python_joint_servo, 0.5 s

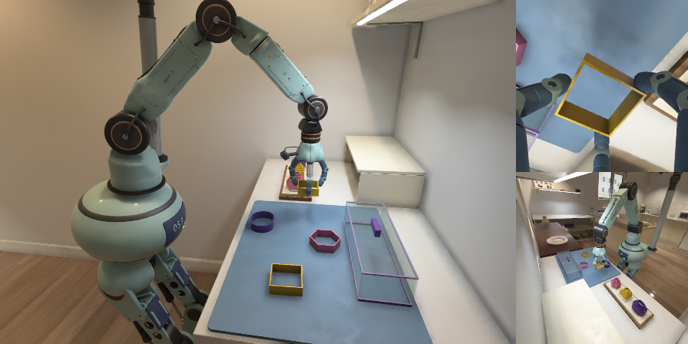R joints -16 32 100 -3 43 -75, 485 137 120, 0 -1 -100, -5 100 -1, 71, tips 0 -42 147, 39 21 146, -39 22 146. Torso joints 300. Base. Camera 476 -740 525, -16 91 -38, 99 17 -2
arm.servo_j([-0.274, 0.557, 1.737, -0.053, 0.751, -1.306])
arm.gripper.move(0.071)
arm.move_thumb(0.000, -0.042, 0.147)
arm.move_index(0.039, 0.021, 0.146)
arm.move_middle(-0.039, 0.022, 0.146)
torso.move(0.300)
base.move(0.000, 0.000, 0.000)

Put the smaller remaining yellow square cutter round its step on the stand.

arm.servo_j([-0.501, 0.609, 1.618, -0.062, 0.826, -1.050])
arm.gripper.move(0.057)
arm.move_thumb(0.000, -0.036, 0.146)
arm.move_index(0.028, 0.016, 0.145)
arm.move_middle(-0.028, 0.016, 0.145)
